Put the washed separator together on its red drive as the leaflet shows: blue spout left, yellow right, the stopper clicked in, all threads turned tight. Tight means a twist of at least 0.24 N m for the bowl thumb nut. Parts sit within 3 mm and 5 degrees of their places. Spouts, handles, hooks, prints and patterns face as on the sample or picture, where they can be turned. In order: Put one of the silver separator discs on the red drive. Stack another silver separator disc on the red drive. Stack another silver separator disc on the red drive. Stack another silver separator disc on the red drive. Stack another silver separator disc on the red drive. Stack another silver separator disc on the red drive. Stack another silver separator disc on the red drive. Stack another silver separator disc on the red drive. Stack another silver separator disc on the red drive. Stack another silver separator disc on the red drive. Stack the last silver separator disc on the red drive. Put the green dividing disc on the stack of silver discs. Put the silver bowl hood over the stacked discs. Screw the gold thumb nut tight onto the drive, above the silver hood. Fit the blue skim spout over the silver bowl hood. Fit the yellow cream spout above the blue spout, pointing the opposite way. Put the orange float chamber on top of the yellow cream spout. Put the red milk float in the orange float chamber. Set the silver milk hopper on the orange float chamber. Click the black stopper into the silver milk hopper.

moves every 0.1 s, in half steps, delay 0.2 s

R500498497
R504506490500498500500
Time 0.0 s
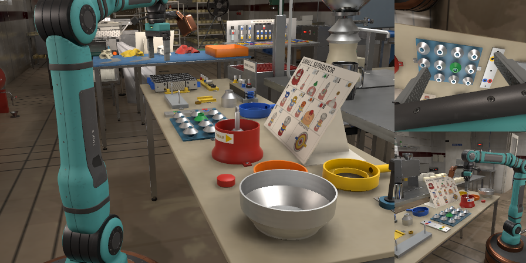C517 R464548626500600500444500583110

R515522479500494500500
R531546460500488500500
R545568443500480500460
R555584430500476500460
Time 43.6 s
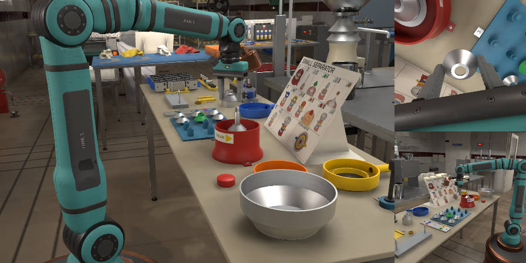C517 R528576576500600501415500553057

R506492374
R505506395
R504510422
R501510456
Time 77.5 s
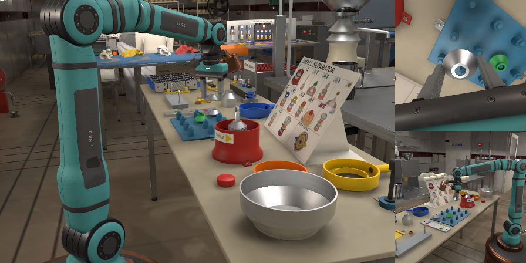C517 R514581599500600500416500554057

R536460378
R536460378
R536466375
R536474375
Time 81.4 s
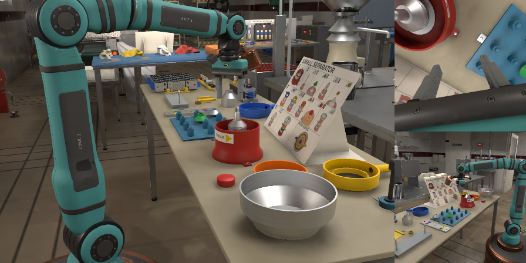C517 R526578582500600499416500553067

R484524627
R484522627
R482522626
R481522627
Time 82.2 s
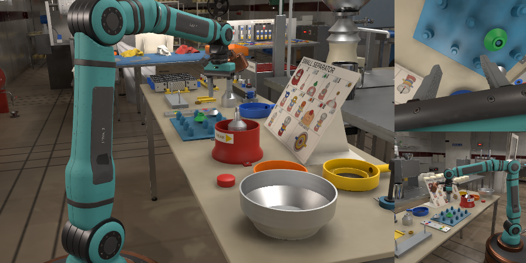C517 R520586627500600500415500553067

R484524625
R485542612
R486560593
R492564559
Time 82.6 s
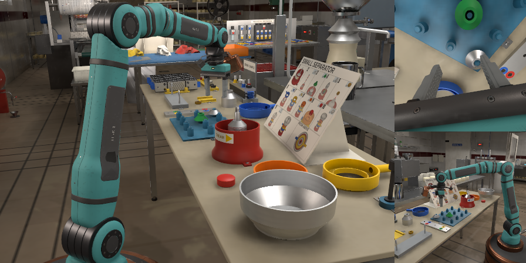C517 R517591649500600500415500553067

R496556530
R499532507
R499514499
hold
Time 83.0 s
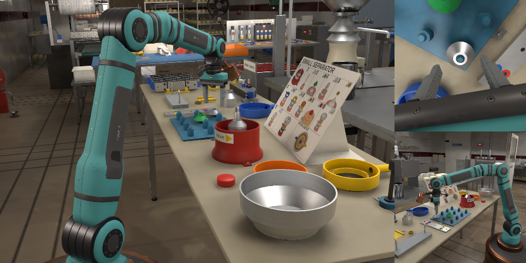C517 R516601658500600500415500553067

R500498497500498500500
R500498497
hold
R500500497
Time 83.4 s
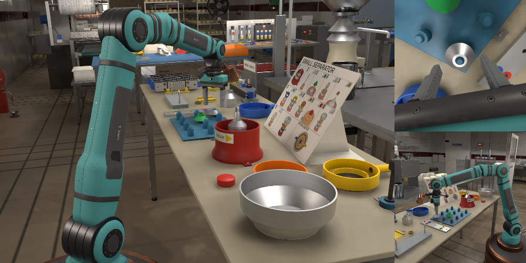C517 R516602658500600500415500553067

R500512497
R500528497
R500542497
R500542497
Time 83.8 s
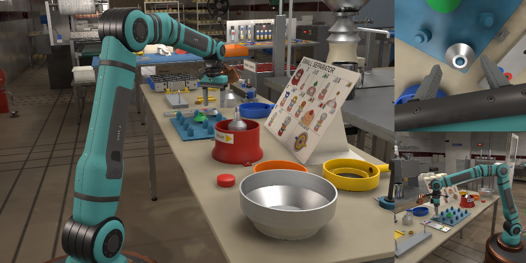C517 R516604657500600500415500553067

R499528496
hold
R499500499
hold
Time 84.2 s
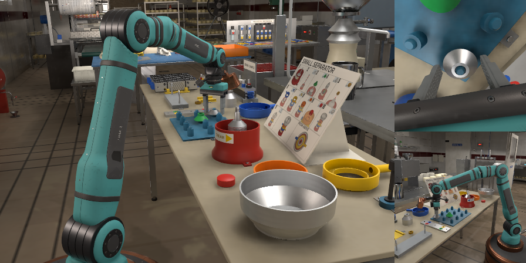C517 R516611657500600500415500553067

R499498499500500500487
R500496497
hold
hold
R500486497
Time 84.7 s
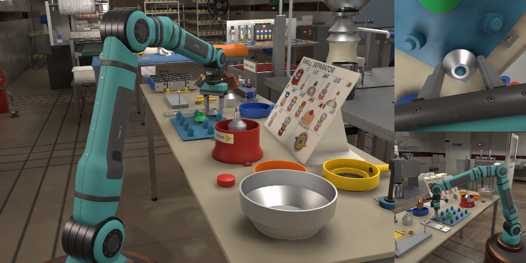C517 R516611657500600500415500553057

R499468499500500500495
R501444487
R503420466
R507418433
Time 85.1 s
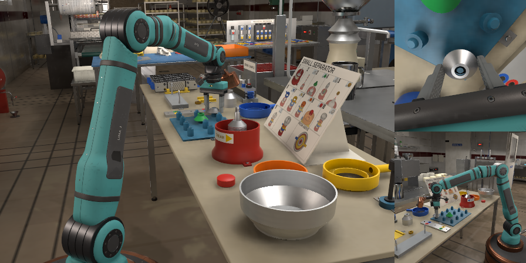C517 R516606657500600500415500553057

R511430404
R513446384
R515456374
R513460373
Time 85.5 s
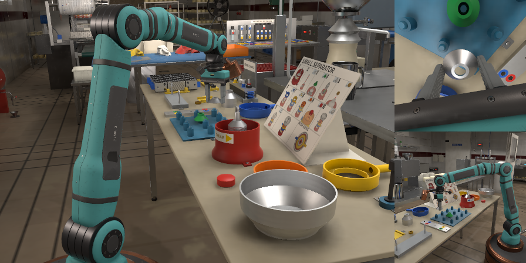C517 R518594643500600500415500553057

R513460373
R515460371
R515460371
R513458373
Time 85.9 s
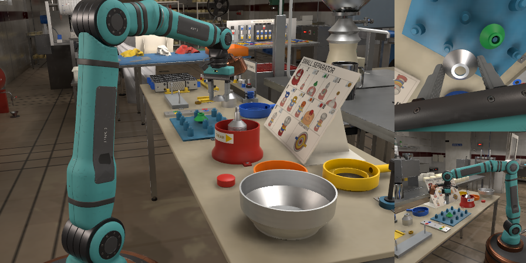C517 R521587621500600500415500553057

R513458373
R513460373
R515460374
R515460374
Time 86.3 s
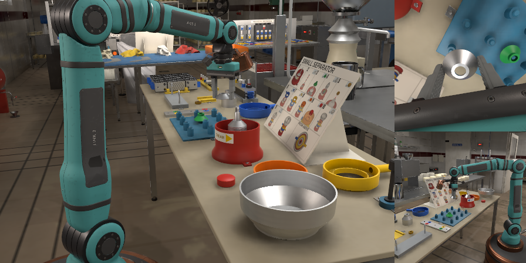C517 R523581598500600500415500553057

R515460374
R515462371
R513468370
R513480370
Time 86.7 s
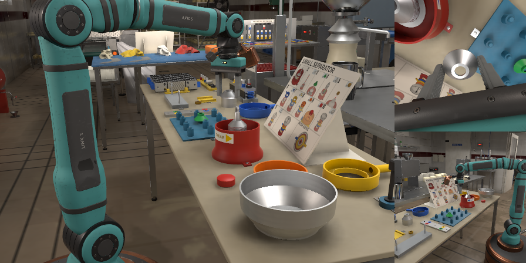C517 R526574576500600500415499553057

R515496371
R513506384
R512512408
R505510441
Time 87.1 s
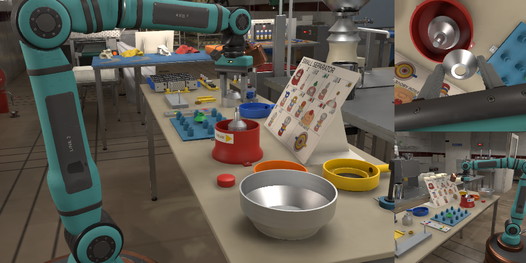C517 R529572554500600501415499553057

R501506470
R500502489
hold
hold
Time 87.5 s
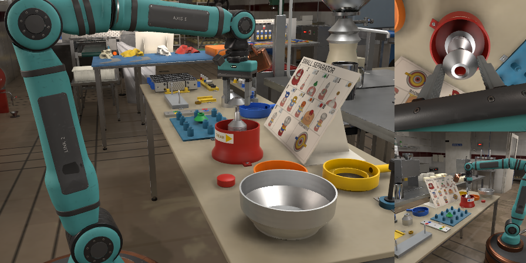C517 R530574546500600500415500553057

hold
R499516501
R499536501
R497564500
R499578499
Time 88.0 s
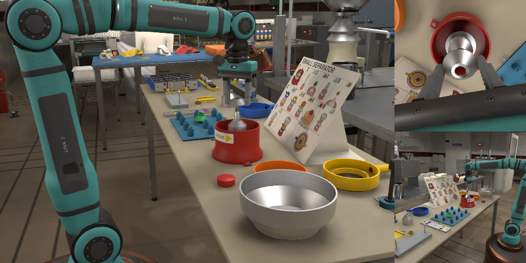C517 R530576546500600500415500553057

R499570499
R499550499
R497524500
R497508500501500499510
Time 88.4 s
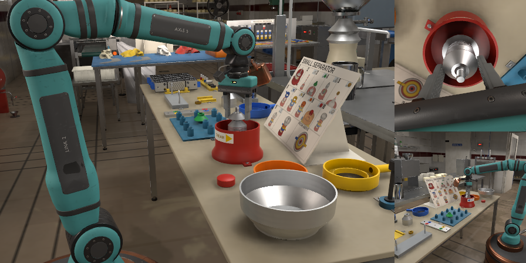C517 R530588546500600500415500553057

hold
hold
R499498499
hold
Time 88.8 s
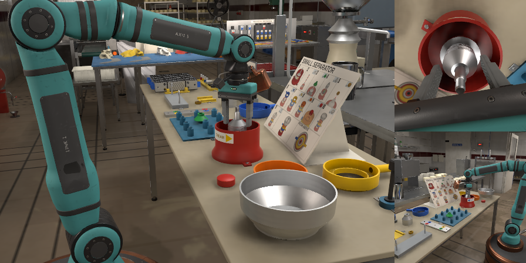C517 R530590547500600500415500553067

hold
R499478499
R499454501
R494418509
R490400524
R479412558
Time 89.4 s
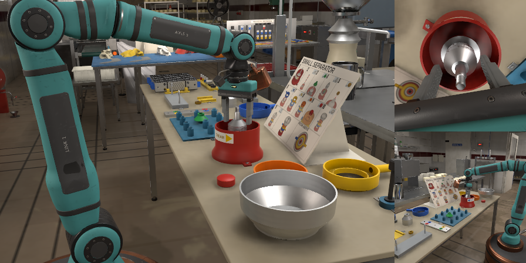C517 R530586547500600500415500553067

R471442592
R464472616
R460488626500500500475
R456496628
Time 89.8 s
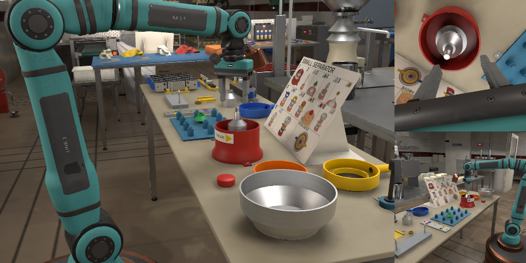C517 R527572558501600500415500553067

R457498629
R457500629501502501500
R457500629
R457500629
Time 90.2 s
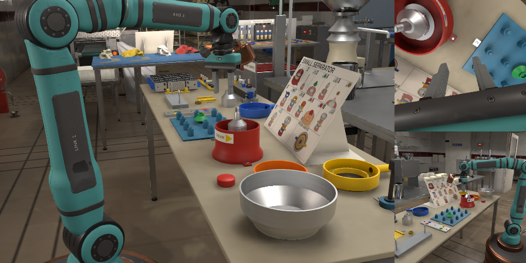C517 R519572580501600499415501553042

R457500629
R457500629
R457500629
R458500628
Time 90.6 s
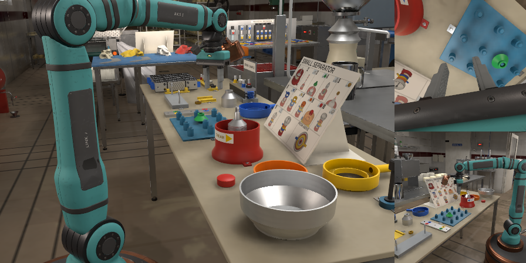C517 R512572603500600499415501553042

R460508626
R465536609
R472568588
R483602551
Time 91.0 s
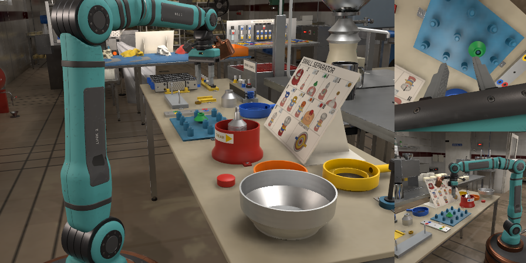C517 R505572625500600500415501553042

R492616523
R497602503
R500576497
R500544497
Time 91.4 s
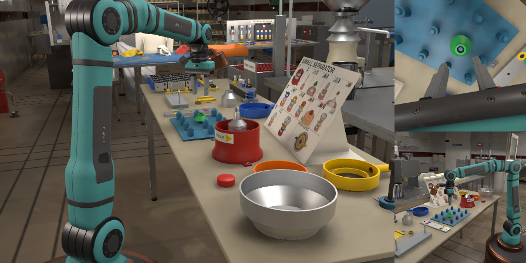C517 R502590635500600500415500553042

hold
hold
hold
hold
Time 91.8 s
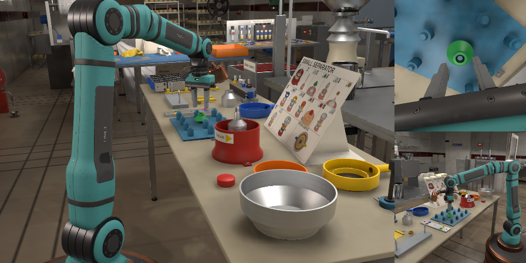C517 R502598635500600500415500553042

hold
R500510497
R500526497
R499538496
R497538497
R497524497
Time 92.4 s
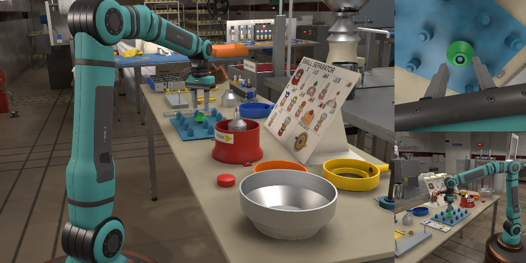C517 R502601635500600500416500553042

hold
R500500497
hold
R500498497500500500479
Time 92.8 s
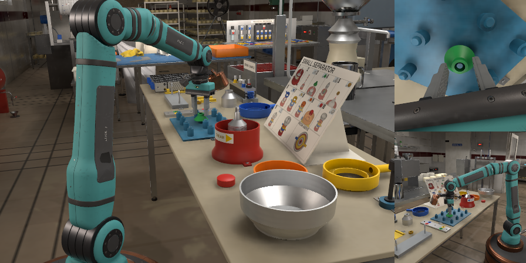C517 R502605635500600500415500553042

hold
hold
hold
R500486497
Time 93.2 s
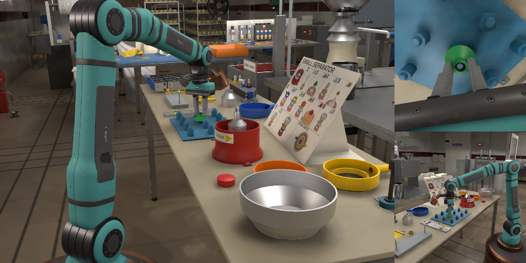C517 R502605635500600500415500553026

R500466497500500500493
R503440486
R511416463500500500504
R519412432
R529424402
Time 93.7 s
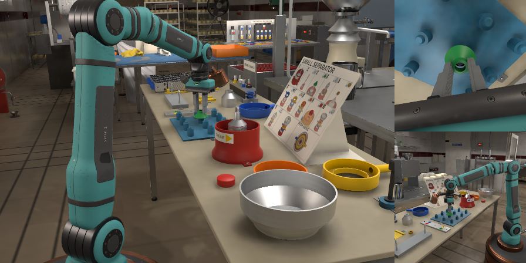C517 R502599634500600500415500553026

R535438385
R537446377
R539450375
R537450374
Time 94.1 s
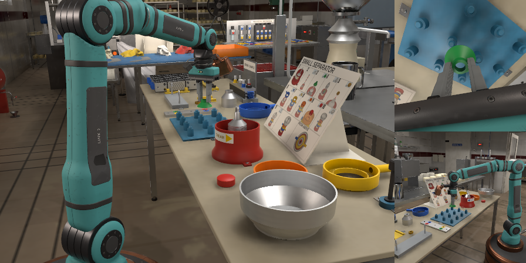C517 R508586617500600500416500554026

R539450375
R537450374
R539450375
R537448374
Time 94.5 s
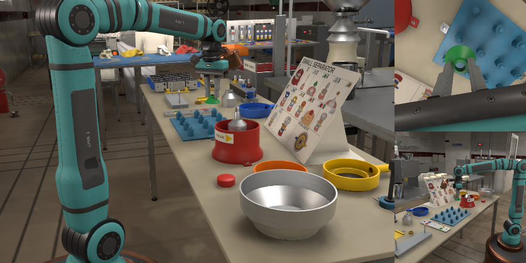C517 R514578595500600500416499554026

R537452374
R539458372
R540472371
R540488371
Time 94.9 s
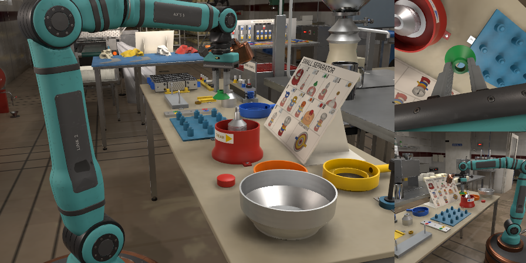C517 R521569574500600501416499554026

R535502382
R528510406
R519512438
R510508467
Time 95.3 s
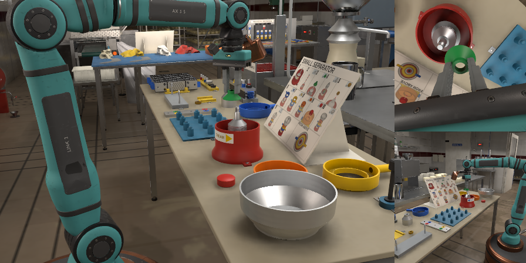C517 R528567552500600501416499554026

hold
hold
hold
R499516501
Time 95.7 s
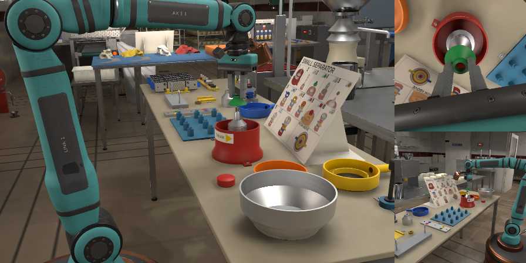C517 R530569546500600500415500553026

R499536501
R499562501
R499576499
R499566499
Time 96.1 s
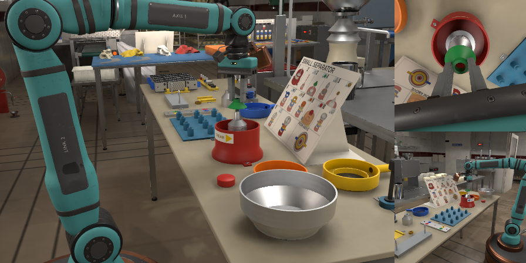C517 R530575547500600500416500553026

R499548499
R499524499
R499508499501500499532
hold
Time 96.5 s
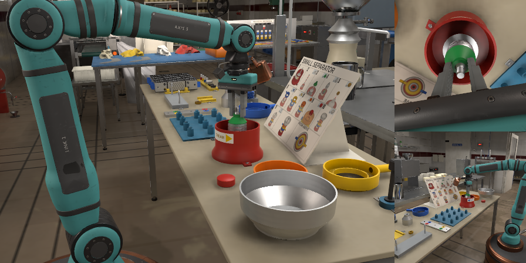C517 R530585547500600500415500553026

R497498500
hold
hold
hold
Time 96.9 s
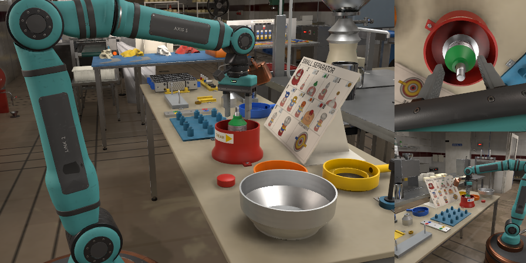C517 R530585547500600500416500553058

R499478499
R499456504500496500500
R500432528500486500500
R500424559500472500500
R503444593500458500500
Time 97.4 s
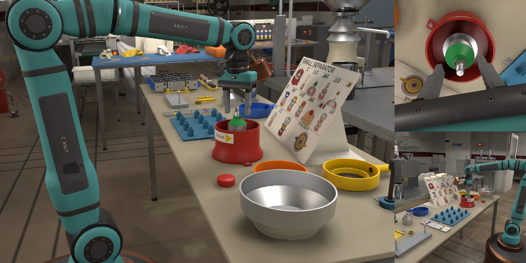C517 R530579548500600500414500551058

R502472617500446500500
R501494630500440500500
R502502634501438501500
R502504634501438501500
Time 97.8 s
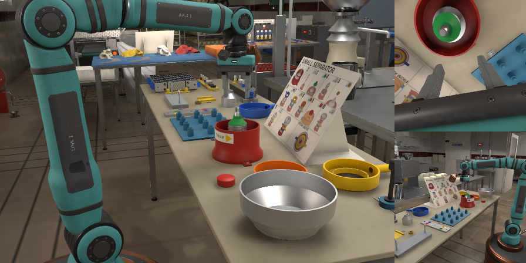C517 R531572567501600500403501524058

R504506636501438501500
R502506637500438500500
R504506636500438500500
R502506634501438501500
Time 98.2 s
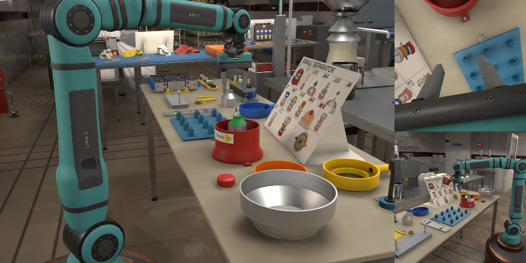C517 R531573591500600500401500486058

R502506634501438501500
R502506634501438501500
R504506636501438501500
R504506636501438501500
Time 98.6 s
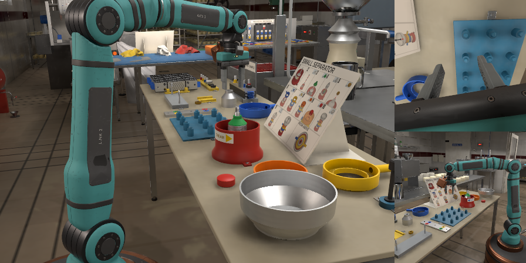C517 R532574615500600499413500450058

R505506634503438500500
R504504633501438499500
R504504633501438499500
R504504633500438500500
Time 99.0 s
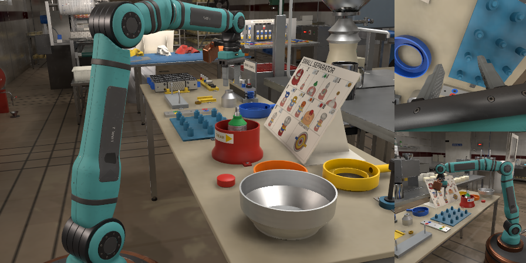C517 R533576639500600500439500421058

R504506633501438501500
R504506633501438501500
R504504633501438501500
R504504633500438500500
